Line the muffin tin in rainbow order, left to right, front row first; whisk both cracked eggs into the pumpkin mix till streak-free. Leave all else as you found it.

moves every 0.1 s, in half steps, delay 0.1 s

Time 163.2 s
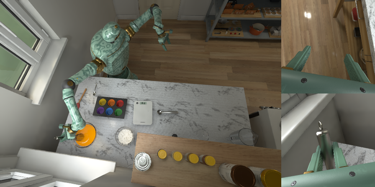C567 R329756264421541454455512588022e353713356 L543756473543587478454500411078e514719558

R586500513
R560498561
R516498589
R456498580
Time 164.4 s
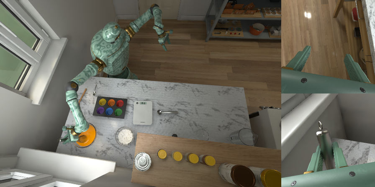C567 R338757266421540453454513588022e356711356 L543756473543587478454500411078e514719558

R522498588
R462498578
R423502546
R418502489
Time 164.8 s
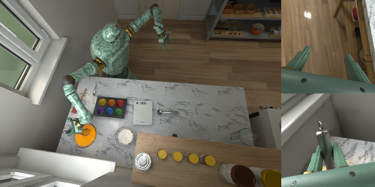C567 R334756280422541453454513588022e348703365 L543756473543587478454500411078e514719558

R438500442
R489500415
R538500420
R575500460
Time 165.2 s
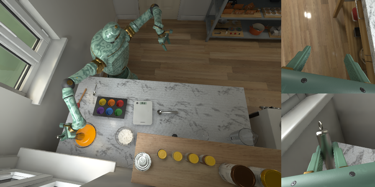C567 R330756266421541454455512588022e352712357 L543756473543587478454500411078e514719558

R590500508
R566498554
R521498582
R461502574
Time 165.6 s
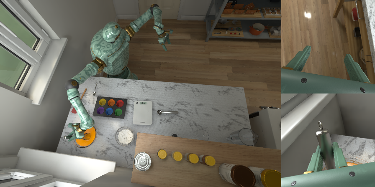C567 R342756274421539452454513588022e355706359 L543756473543587478454500411078e514719557

R421504543
R412502487
R431500438
R483500414e534550451
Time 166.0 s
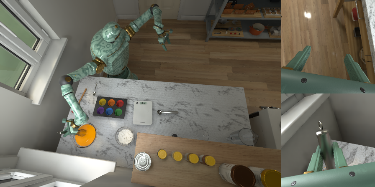C567 R327756273422541454455513588022e347708362 L543756473543587478454500411078e514719558

R533500417e563546443
R573498460
R584500509
R560498557
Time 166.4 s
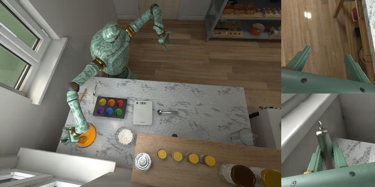C567 R339756264421540453454512588022e358711355 L543756473543587478454500411078e514719558

R515498585
R458498578
R416500549
R410502492
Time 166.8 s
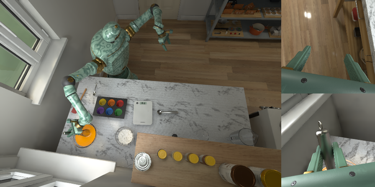C567 R333756278422541453454513588022e349703364 L543756473543587478454500411078e514719558

R432502444
R485498419
R534498425
R572500466
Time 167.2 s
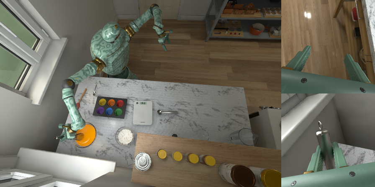C567 R329756265421541454455512588022e352712357 L543756473543587478454500411078e514719558

R588500513
R565498562
R520498588
R460498580
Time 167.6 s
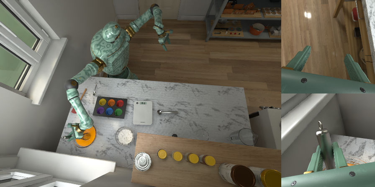C567 R341756274422540452453513588022e354705360 L543756473543587478454500411078e514719558

R422498549
R416502493
R436502444
R489500417
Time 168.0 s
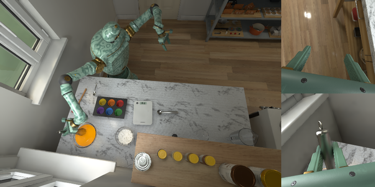C567 R326756275422541454454513588022e346706363 L543756473543587478454500411078e514719558

R540498420
R578498461
R590498510
R566498558
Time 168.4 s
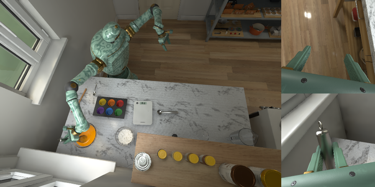C567 R339756266421540453454513588022e356711356 L543756473543587478454500411078e514719558

R521498584
R463500573
R423502542
R416502487
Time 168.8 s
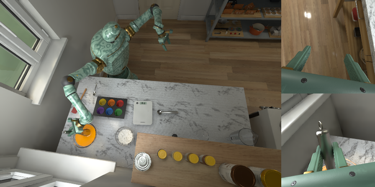C567 R335756280422541453454513588022e348703364 L543756473543587478454500411078e514719558

R434500440
R484500413e536550451
R535500417e567546443
R575500458
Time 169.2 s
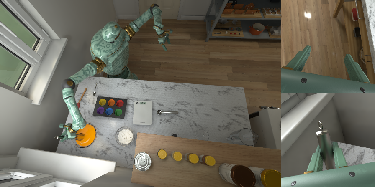C567 R330756265421541454455512588022e353712356 L543756473543587478454500411078e514719558

R588500507
R560498557
R517498582
R459500574
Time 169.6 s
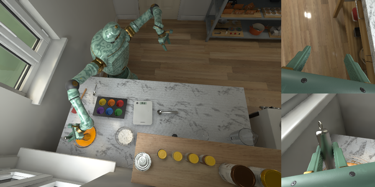C567 R342756273422540452454513588022e356705359 L543756473543587478454500411078e514719558

R417500543
R408502490
R433502448
R496500454
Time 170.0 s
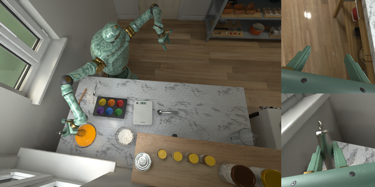C567 R327756273422541454455513588022e347707362 L543756473543587478454500411078e514719558

R551498485
R553496505
R523498505
hold
